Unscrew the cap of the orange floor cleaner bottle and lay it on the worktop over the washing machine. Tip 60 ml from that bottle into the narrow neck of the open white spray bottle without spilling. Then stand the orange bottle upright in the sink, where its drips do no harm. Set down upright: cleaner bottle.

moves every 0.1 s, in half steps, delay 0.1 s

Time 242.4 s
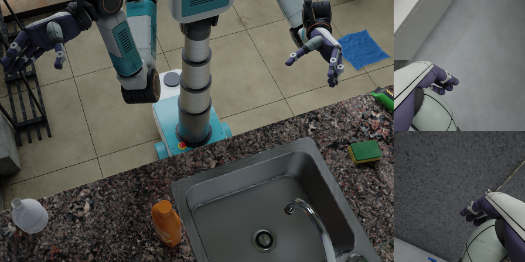C562 R420677380491503400402515509093t515490622i521603619m504605623r487605619l472601598e466753420 L574710405437508423429534562093t515510622i521397619m504395623r487394619l472398598e602785499

hold
R506506492499494506500t500504500i500497501m500496500r500496500l500498501 L493508497505498503500t500496500i500503501m500504500r500504500l500502501
R518516480500482518500t500507500i500494502m500493500r500493500l500495503 L482524494512494508500t500495500i500504501m500505500r500505500l500503502
R527528467500472529500t500510500i500491503m500490500r500490500l500493504 L469540491517490511500t500495500m500505500r500505500
R535538457500464537500t500511500i500490503m500489500r500489500l500494503 L459554489521486512500t500496501m500501500l500502501
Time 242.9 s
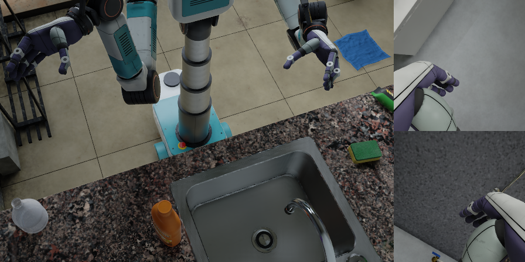C562 R426681375506503400400499494084t515498622i521596621m504597623r488597620l472596601e465760423 L570717404441512420424524560090t515505622i521400620m504400623r488400620l472401600e596788497

R541542454502458543500t500511500i500489502m500488500r500489500l501493503 L455564490524486513500t500484502i500507502m500504501
R543544455504458544500t500506500i500497500m500499500r500495500e450562542 L453568492524488513500t500499500i500499500m500501500e459520499
R546546457506458544500t501521499i499490501m500495500r500496500l500495502e441552540 L454570496521490512500t500502499i500499500e478516511
R549548456508458543500t500499500i500497501m500498500r500499500l499500500 L457572502519492510500t500501499i500499500m500501500e482518519
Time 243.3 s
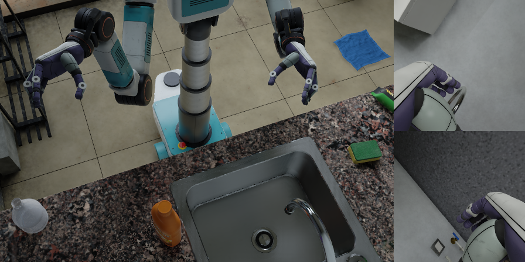C562 R435690366532511406410472467067t515508622i521589622m504591623r488589620l472590604e455774431 L561730402446519418418509556083t515500623i521402621m504401623r488400620l472402600e586793497

R549550456512458544500t500499500m500495500r500497500l500498501 L458574505516494509500t500504499i499500500m500499500e491518525
R549554456514458544500t500500499i500495501m500498500l500498501 L459572507514496507500i500501500e489520531
R550556460514460544500t501521497i500487500m500494500 L461574511512498506500m500499500e478526538
R551556462516460544500t500499500i500501500m500499500 L462574513510500506500e471528544
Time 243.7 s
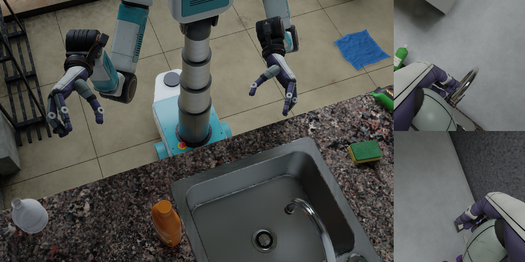C562 R448705356553537423442450436047t516520621i521578624m504585623r488587620l472588605e442777438 L551749404448525419416497553087t515503622i521402621m504401623r488400620l472402600e582797503

R553558461518462545500t500506500i500500499m500496500 L465574516507502505500e472528549
R555560461519464547500t499487501i500509499m500502500 L465574518507502503500e476526555
R555564463521464547500 L466576520504504501500e480522558
R556564467523464546500i500504500 L466574522502504500500e486518563
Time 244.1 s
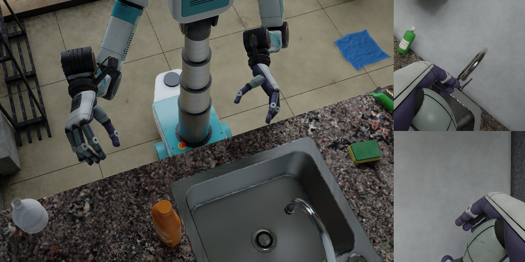C562 R460719349553565446481447417060t515511622i521585623m504585623r488587620l472588605e431772438 L543765408445527421417493555087t515504622i521402621m504401623r488400620l472402600e577803515

R556568469525466546500t500497500 L467574524502506500500
R558572468527470547500 L467574524500508500500
R559576470527470547500 L468574524498508498500e477512569
R559578472527472547500 L469574526498508498500
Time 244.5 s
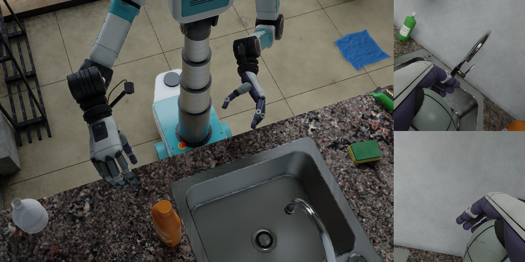C562 R471734344539587469513462409062t515509622i521586623m504586623r488587620l472588605e429763432 L537780412442527423419494559087t515504622i521402621m504401623r488400620l472402600e573806530

R558582476527474545500 L471572525497510497500
R557584479527478545500 L473570525495510497500
R551582482523482540500 L476562520495508497500
R539574489519486530500 L477554516495508497500
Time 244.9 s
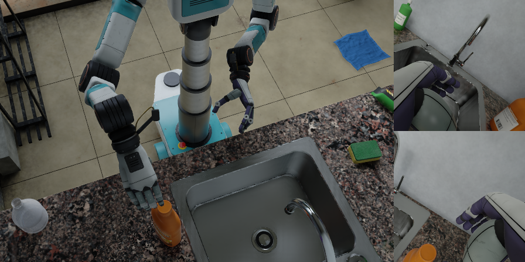C562 R483755339509599495539492408062t515509622i521586623m504586623r488587620l472588605e438756425 L530796418437526427424498565087t515504622i521402621m504401623r488400620l472402600e570806542

R525560494513490522500 L479542509e494500518
R516546496507496513500 L484532502498504498500e494500508
R508528498503498505500 L489518498e494500501
R502512500 Le496500501
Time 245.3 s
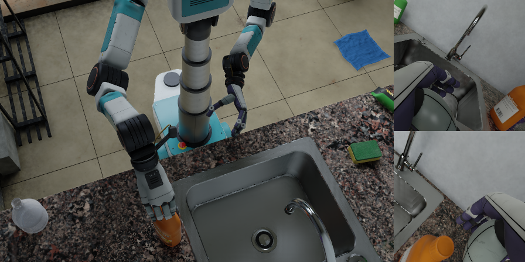C562 R486764339500600500543500410062t515509622i521586623m504586623r488587620l472588605e442756424 L527802418435526428426500567087t515504622i521402621m504401623r488400620l472402600e568806544

hold
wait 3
L500500500
R498498502
hold
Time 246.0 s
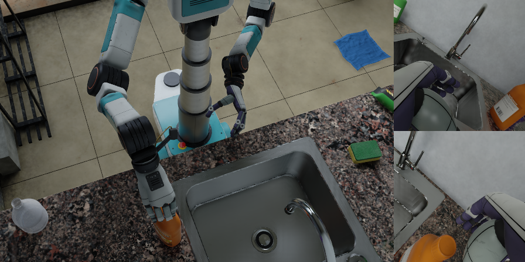C562 R486764339501600500543500410062t515509622i521586623m504586623r488587620l472588605e442756424 L527802418435526428426500567087t515504622i521402621m504401623r488400620l472402600e568806544

hold
R500498500
hold
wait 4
R502514498t500501500m500499500l500499500
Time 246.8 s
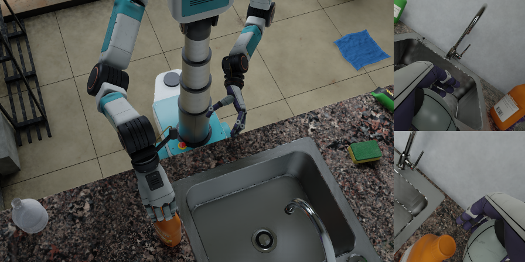C562 R485764339501600500543500410062t515509622i521586623m504586623r488587620l472588605e442756424 L527802418435526428426500567087t515504622i521402621m504401623r488400620l472402600e568806544

R503528497500500502500t500505500i500497500m500496500r500497500l500496501
R503534497i500496500m500495500r500496500
R502534498m500495500r500496500l500499500
R500530500i500497500m500495500r500496500
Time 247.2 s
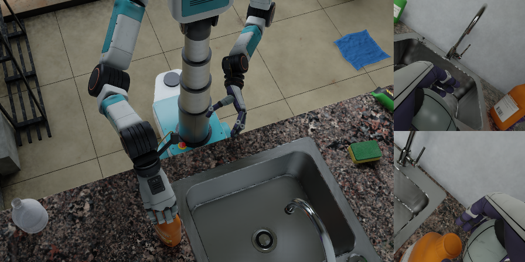C562 R486771338500600500543501410054t515514622i521583623m504581623r488583620l472584606e442758425 L527802418435526428426500567087t515504622i521402621m504401623r488400620l472402600e568806544

R500522500i500496500m500495500r500496500
R500512500t500501500m500495500r500495500l500502500
Rt500502500i500497500m500494500r500495500l500503500
Rt500503500i500497500m500494500r500495500l500501500
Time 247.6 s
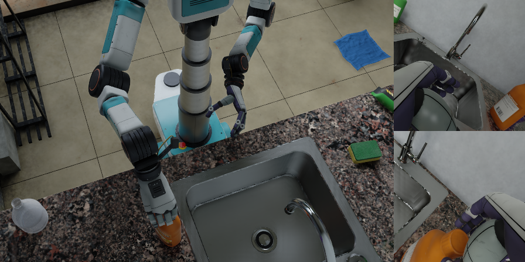C562 R486774338500600500543500410046t515515622i521579623m504574623r488577620l472587605e442760425 L527802418435526428426500567087t515504622i521402621m504401623r488400620l472402600e568806544

R500498502t500503500i500496500m500494500r500494500l501497501
Rt500503500i500495500m500494500r500494500
Rt500503500i500494500m500499500r500494500l500496501
Rt500503500i500493500r500494500l500496501
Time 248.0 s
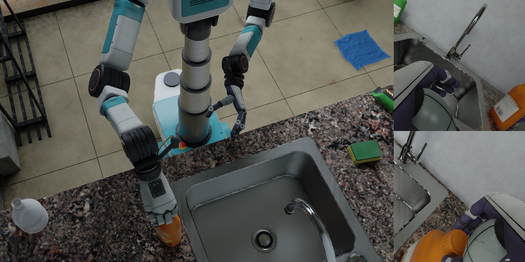C562 R486774338500600500543500410039t515518622i521574623m504571624r488571620l473584606e442760426 L527802418435526428426500567087t515504622i521402621m504401623r488400620l472402600e568806544

Rt500504500i500493500r500494500l500496501
Rt500505500i500493500r500494500
Rt500505500i500499500r500494500l500496501
Rt501511497i500492498m500495498r500497500l500494501
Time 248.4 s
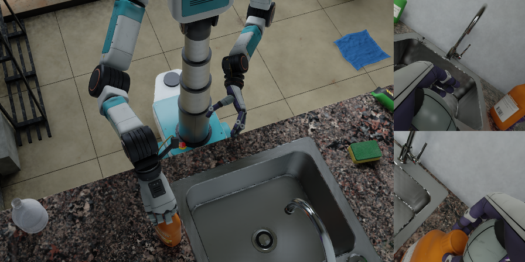C562 R486774338500600500543500410035t515521623i521570624m504572623r488564620l472579607e442760425 L527802418435526428426500567087t515504622i521402621m504401623r488400620l472402600e568806544

Rt503528490i499481495m500490497l500491501
Rt505542480i499472491m500485495l500490501
Rt505543478i499471491m501484495l500490500
Rt505544477i499470490m501483494l500492500
